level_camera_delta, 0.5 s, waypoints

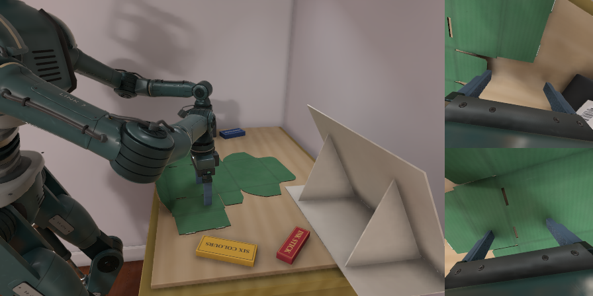R -56 430 712, 0 100 0, -27 0 96, 110. L -74 413 1044, -1 100 6, -28 -6 96, 109. Base. Camera 1237, 0 39 92, 100 0 0

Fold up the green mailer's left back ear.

R498514498499498501501 L514460453496501500501 B500500500
